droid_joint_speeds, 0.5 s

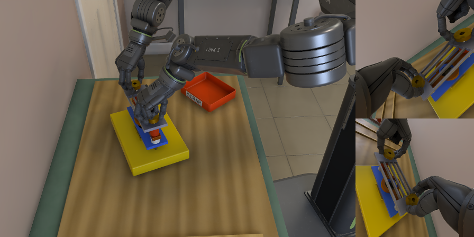R joints 92 31 -119 76 92 -26 9, 631 -126 159, 0 0 -100, 79 61 0, 25, tips 12 20 104, 20 58 105, 6 57 105, -8 34 49, -18 33 44. L joints 87 16 -112 82 50 -57 85, 610 24 159, 0 0 -100, -100 0 0, 25, tips 12 -19 105, 20 -56 106, 5 -56 105, -8 -33 50, -17 -33 45. Torso joints 833. Base. Camera 699 706 757, -16 -73 -66, -97 24 -3

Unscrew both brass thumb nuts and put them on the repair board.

[0.19, 0.09, -0.05, 0.07, 0.06, -0.09, 0.10, 0.88, 0.002, 0.003, 0.000, 0.000, 0.000, 0.000, 0.000, 0.000, 0.000, 0.000, 0.002, -0.001, -0.001, 0.002, -0.002, 0.20, 0.20, -0.01, 0.21, 0.14, 0.00, -0.11, 0.88, 0.001, -0.004, -0.002, 0.000, 0.000, 0.000, 0.000, 0.003, -0.001, 0.000, -0.001, -0.003, -0.001, -0.002, -0.002, 0.000, 0.000, 0.000, 0.000]
